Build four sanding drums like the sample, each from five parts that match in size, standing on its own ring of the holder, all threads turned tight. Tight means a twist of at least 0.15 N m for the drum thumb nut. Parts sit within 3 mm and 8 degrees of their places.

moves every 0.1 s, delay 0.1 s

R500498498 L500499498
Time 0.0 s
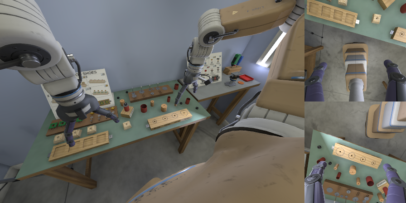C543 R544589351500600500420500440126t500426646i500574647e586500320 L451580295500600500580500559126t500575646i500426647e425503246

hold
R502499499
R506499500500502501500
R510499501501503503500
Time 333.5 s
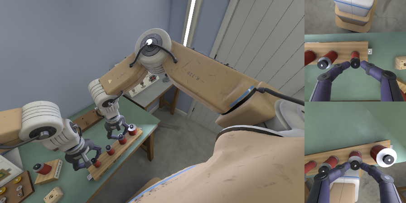C543 R457628316500600500580500561021t500481646i500518646e503526319 L432628286500600500437500422020t500519646i500482647e403536248

Lt500498499i500504498
Rt500499500i500499500 Lt500492497i500512495
Rt500505498i500491496 Lt500487495i500520491
Rt500511496i500483493 Lt500485494i500522490
R501499499500503500500t500515494i500478490 L501498499500503500500t500485494
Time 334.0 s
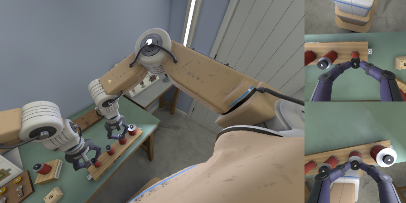C543 R457628316500600500580500561018t500482646i500516647e503526319 L432628286500600500437500422017t500518646i500484646e403536248

R501498499500522500500i500480491 L501498498500521500500
R501498499500543500500t500515494i500479491 L501498498500541500500e503490501
R501499499500552500500 L501499499500549500500
R502499499500554500500 L501499499500550500500
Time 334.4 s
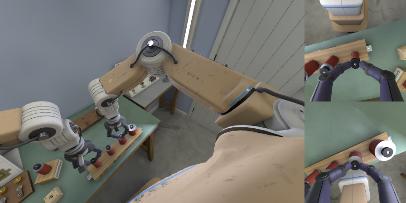C543 R457629316500600500595500531015t500483645i500515646e503528320 L432628286500600500416500446015t500517645i500485646e403534248

R502498498501555500500t500514494 L501498499500551500500e505488501
R502498499501556500500 L501498499500552500500
R501499499500555500500 L501498498500551500500
R501499499500554500500 L501498498500551500500
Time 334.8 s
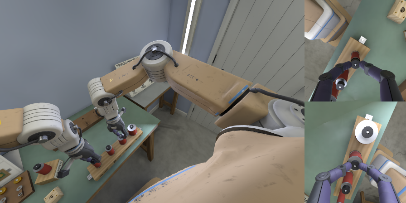C543 R457628316500600501587501451015t500484645i500515646e505533323 L432628286500600500402500520015t500517645i500485646e405529249

R501499499500555500500e499507500 L501498499500552500500e508489502
R502499498500554500500e498499498 L501498499500551500500
R501498498500555500500 L501498499500551500500
R501498499500552500500e498501498 L501498499500552500500e504497501
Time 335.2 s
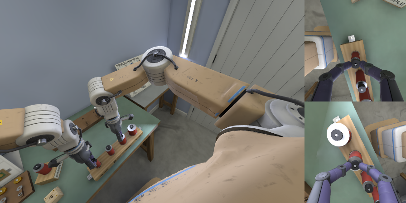C543 R457629316500600501524501403015t500484645i500515646e505536323 L432629286500600500443500582015t500517645i500485646e408524249

R501499499500531500500 L500499499500551500500e499502500
R501498498500511500500 L500498498500547500500
L500498499500529500500e500501500
R502499499
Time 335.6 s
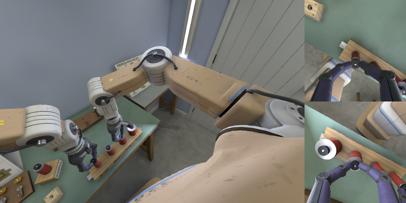C543 R457629316501600501475501403015t500484645i500515646e505536323 L432629286500600500516500599015t500517645i500485646e410523249

hold
hold
hold
R501499499500499500500t500510496i500484493 Lt500489496i500516494
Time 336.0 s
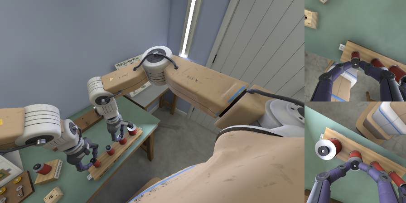C543 R457628316501600500474501403015t500484645i500515646e505536323 L432628286500600500524500597015t500517645i500485646e409523249

Rt500504499i500494498 L501499499t500496499i500505499
Rt500499500i500501500 Lt500501500i500499500
R501498499t500497500i500503500 L501498499t500503500i500497500
R501495499t500496500i500504500 L501495499t500504499i500497499
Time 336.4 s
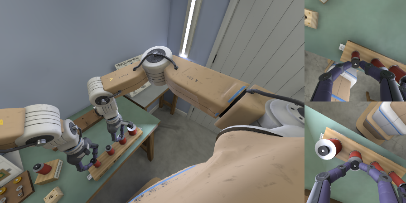C543 R457628316501600500475500403017t500483646i500516646e505536323 L432628286500600500524500597017t500517646i500484647e409523249

R501493499 L501493499501501500500t500503500
R501494499t500499500i500503500 Lt500501500i500497500
Rt500499500 L500497499t500501501
hold
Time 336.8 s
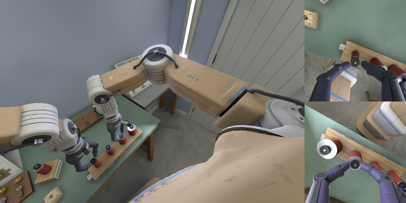C543 R457627316501600500475500403024t500479646i500520646e505535323 L432627286500600500525500597023t500521646i500481646e409522249

Ri500501500
Rt500504500i500495500 L501499499t500495500i500504500
Ri500495500
Lt500495500
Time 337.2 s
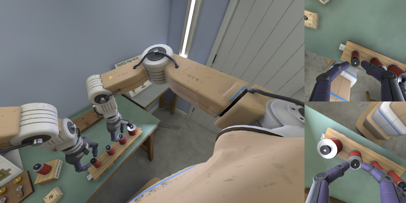C543 R457627316501600500475500403022t500480646i500519647e505535323 L432626286500600500525500597022t500519646i500481646e409522249

Rt500504500i500495500 Lt500495500i500504500
Rt500504500i500495500 Lt500495500i500504500
Ri500495500 Lt500495500
Rt500504500i500495500 Lt500495500i500504500
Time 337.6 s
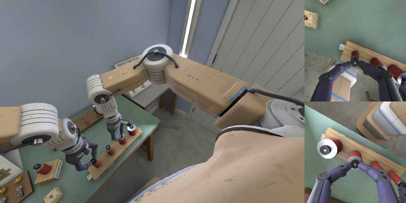C543 R457627316501600500475500403012t500485646i500514647e505535323 L432627286500600500525500597011t500513646i500485646e409522249

Rt500504501i500495500 Lt500500499i500504500
Ri500494500 Lt500501499i500505500
Rt500505500i500493499 Li500505500
Rt500506500i500492499 Li500505500
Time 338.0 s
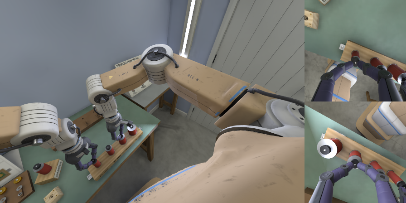C543 R457626316501600500475500403007t500489647i500512648e505535323 L432626286500600500525500597008t500513646i500489647e409522249

Rt500502499i500496498 Li500505500
Rt500505497i500491496 Lt500501501i500505500
Rt500508496i500487494 Lt500501500i500502499
Rt500510496i500484493 Lt500496499i500507497
R501500500t500510496 Lt500492497i500512495
Lt500491497i500514494
hold
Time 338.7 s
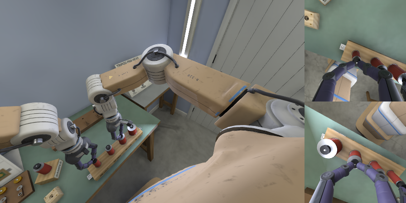C543 R456626316501600500475500403004t500490647i500511647e505535324 L432626286500600500525500597004t500513646i500492646e409522249

hold
R501503500 L501503500
R501506500 L501505500
R501508500 L501508500
R501511500500503500500 L501510501500503500500
R501511500500521500500e498509499 L501511501500521500500e500510503
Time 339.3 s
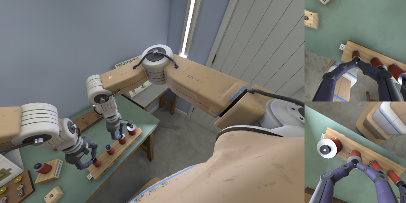C543 R456627317500600500475501403004t500490647i500511647e504535324 L431627287500600500525499597004t500512646i500491646e408522250

R501511500500541500500e498507499 L501510501500540500500e500507502
R501511500500549499500e498506499 L501510501499548499500e501508503
R501510501499550499500e498508499 L501510501499551500500e501509503
R502510501499551500500e499507500 L501510501500552500500e501507502
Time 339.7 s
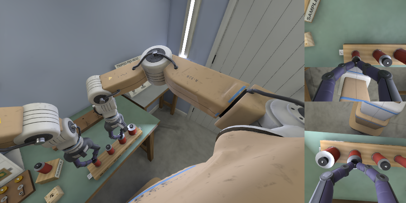C543 R455627317500600501432501427004t500490646i500510647e503536324 L431627288500600500567500574004t500512645i500491645e408523251

R502510500500552500500e500507501 L502510500500552500500e500508502
R502510500500552500500e500507500 L502510500499552500500e501508503
R502510500499549500500e500508501 L503510500499549500500e501508503
R502510500499531500500e500506500 L503510500500531499500
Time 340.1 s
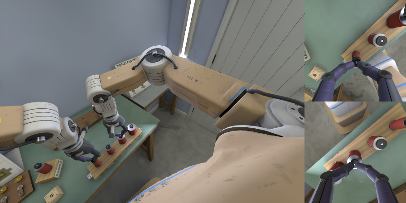C543 R455627318500600500401501484004t500490646i500510647e503536324 L431627288500600500599500516004t500512645i500491646e408523251

Re500507501 L503510500500512499500
R502510499500503500500
hold
hold
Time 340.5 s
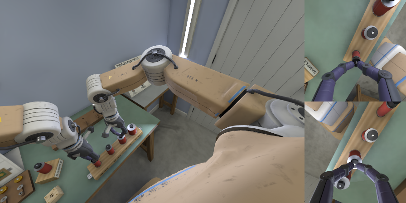C543 R455627318500600500402500521004t500489646i500510647e504536324 L431627288500600500598500480004t500511645i500491646e408523251

R502506499 L503505500
R502502499 L503501500
R502501499 L504500500
hold
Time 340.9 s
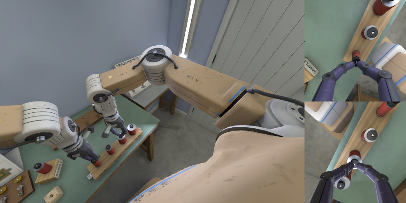C543 R456626317501600500402501521004t500489646i500510647e504536324 L431626287500600499598500480004t500512645i500491646e409523250

hold
R503500499t500508496i500488494 L504500500t500494497i500512495
R503499499t500500498i500498497 L504499500t500501499i500502498
R502498499t500491499i500509499 L503498500t500509500i500490500
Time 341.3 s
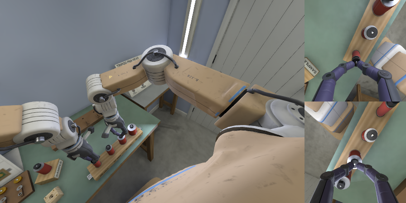C543 R456626317501600500402501521004t500489647i500510647e505535324 L432626287500600499598500480004t500512646i500491646e409522249

R502497499t500487500i500513500 L503497500t500512501i500486500
R502495499t500488501i500514501 L502495499i500485500
R501493499i500508501 L501493498i500491501
R501491498t500498500 L500492498i500497500
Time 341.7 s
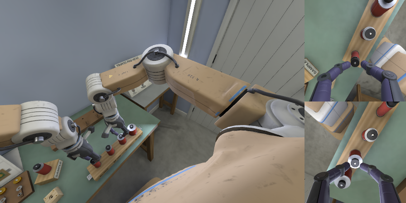C543 R456625316501600500402501522025t500478646i500520646e505535323 L432625287500600500598499480025t500522646i500480646e409522249

R501491498e500491499 L500491499
R501493499 L501493499i500501500
hold
hold
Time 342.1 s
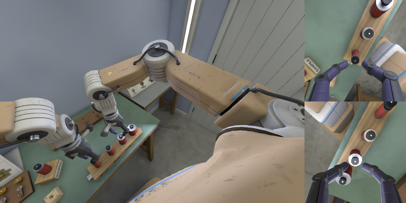C543 R456623316500600500402500521030t500476646i500523647e505532323 L432623287500600500598499480030t500523646i500476646e409520248

hold
R502489499500498500500 L500489498500498500500
R505478499500494500500e504481499 L499478495500494500500
R514469498500481500500e512469502 L497469486500482500500
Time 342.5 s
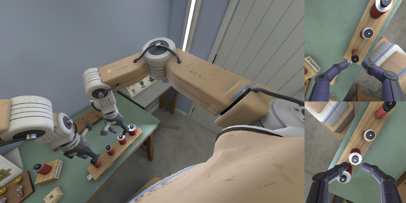C543 R457620316500600500402501519030t500476646i500523647e506531323 L432620286501600500598499482030t500523646i500477647e409519247

R524463498500469500500e520465505 L495463477500469500500
R527462498500465499500 L494462474499465500500
R525465498500466499500 L495465476499466500500
R520472499499473499500 L496472481499473500500
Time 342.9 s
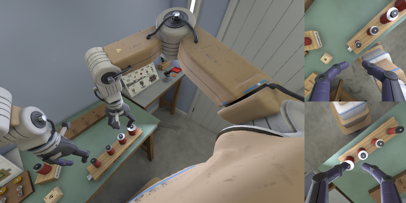C543 R466604316500600501403500475030t500476646i500523647e514516325 L429604277501600500597499525030t500523646i500477647e402509239

R514481499499482499500 L497481487499482500500
R507490499500491499500 L498491493499491500500
L500497497499497500500
R501499499
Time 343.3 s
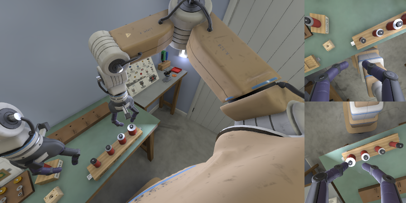C543 R470597316501600501411501454030t500476646i500523647e520509326 L428598273501600500588499547030t500523646i500477647e398505232

hold
hold
hold
hold
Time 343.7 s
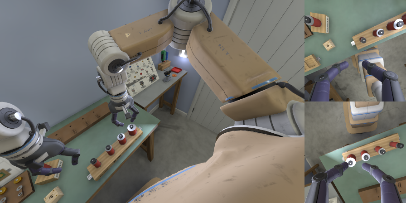C543 R471597316501600500411501454030t500476646i500523647e520509326 L428598273501600500588499547030t500523646i500477647e398505232

hold
hold
hold
hold
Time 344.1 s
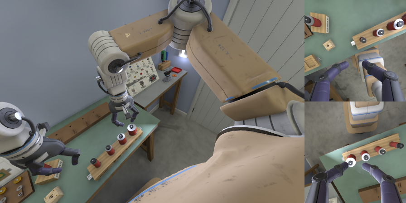C543 R471598316501600500411501454030t500476646i500523647e520509326 L428598273501600500588500547030t500523646i500477647e398505233

done
